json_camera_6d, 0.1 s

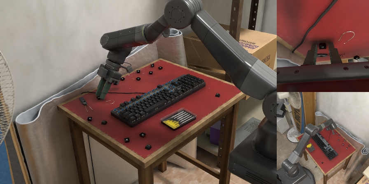R -161 11 1399, -40 90 16, 58 38 -72, 27. Base. Camera 710, -5 -87 -49
{"arm": {"position": [-0.161, 0.011, 1.399], "rotation": [0.713, 0.198, 0.672, 0.577, 0.379, -0.724], "gripper": 0.027}, "base": [0.000, 0.000, 0.000]}

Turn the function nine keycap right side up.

{"arm": {"position": [-0.161, 0.011, 1.399], "rotation": [0.709, 0.195, 0.677, 0.584, 0.376, -0.720], "gripper": 0.015}, "base": [0.000, 0.000, 0.000]}
